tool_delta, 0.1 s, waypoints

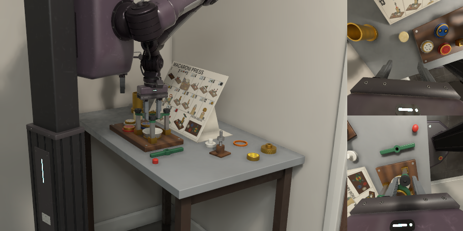R -75 496 1645, 0 100 0, -90 0 -43, 38. L -226 468 1975, 0 100 0, 9 0 -100, 70. Base. Camera 630, 0 29 96, 100 -2 0

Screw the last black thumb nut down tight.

R500500500500500450500 L501500501 B501500500
